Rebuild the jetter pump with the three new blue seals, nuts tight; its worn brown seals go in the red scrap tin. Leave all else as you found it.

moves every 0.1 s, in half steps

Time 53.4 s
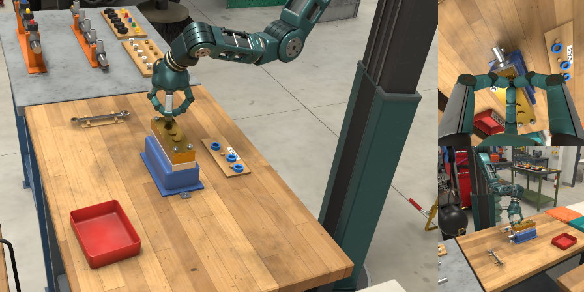C534 R482673537500600500587500451009t500487636i512507637m489506636e551627565

R500504500500520500500t500498500i501501500m499501500
R502504501498540499500t500497500i502501500m498501500
R500502500498572499500i502501500m498501500
R498500499500600500500m498501500
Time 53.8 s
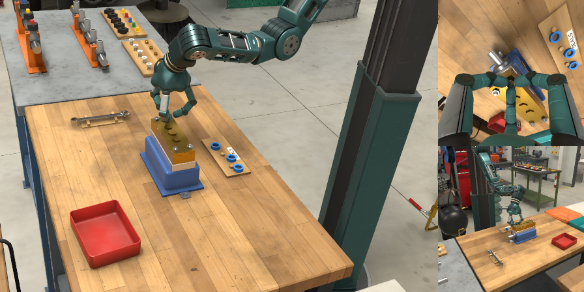C534 R482674538500600499567499426014t500485636i514508637m487507636e548624562

R498500499500612500500
R498500499500606500500
R499498502503568500500
hold
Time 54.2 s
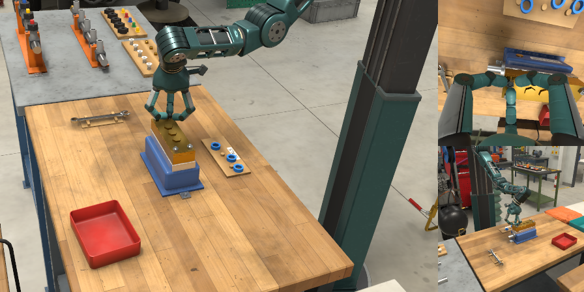C534 R482674537500600500502500400016t500484636i515509637m487508636e538613556

R499500504500504500500
hold
Rm499501501
R498502499t500503500i497498500m501499501
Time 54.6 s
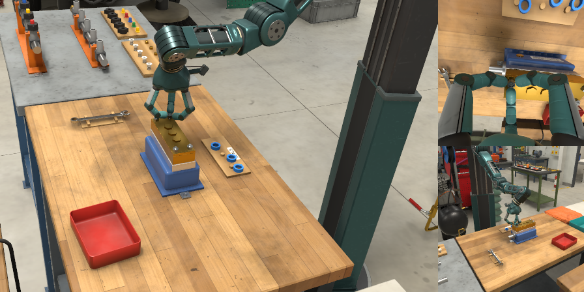C534 R482674538499600500501500400016t500484636i515509637m487508636e537613557

R498502499500498500500t500505500i495497500m503498501
Rm503498501
R500504500498496499500t500499500i500500499m504498500
R498504499500494497500t500500499i498499499m501500500
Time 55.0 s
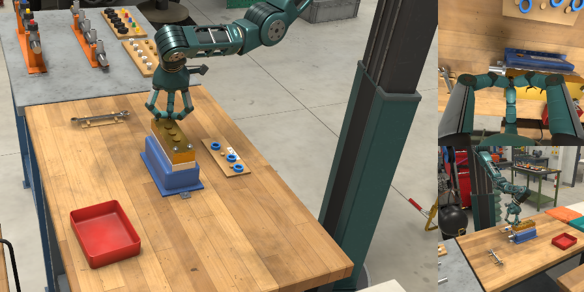C534 R482673538499600499502499400010t500487637i512507637m489507637e537613557

R498504499501480498500t500504498i494497496m504498497
R500504500500458500500
R500504500500426500500t500504498
R500504500500400500500i494496496
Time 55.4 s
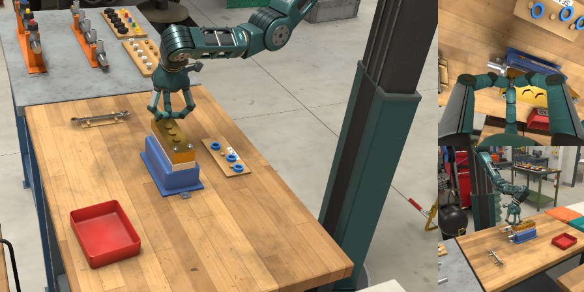C534 R482674537500600499533499406010t500487636i512507637m489506636e542618559

R500504500500388500500i493496496m504497497
R500504500500386500500t500505497i492495495m505497496
R500504500500386500500
R500504500499386502500i491494494m507496495
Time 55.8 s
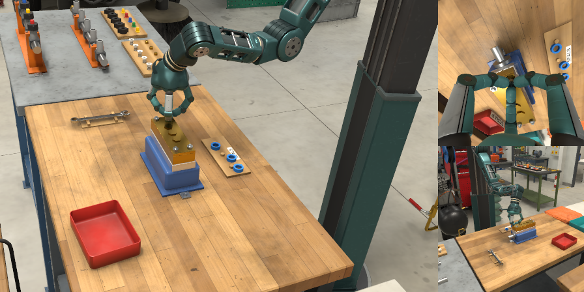C534 R482674537501600500592499461010t500487636i512507637m489506636e551627566

R499504502499386502500t500506496i490494493
R499504502499394502500m508495494
R499502502500434503500t500507495i489493492
R499498502499474502500i489493492m510495493
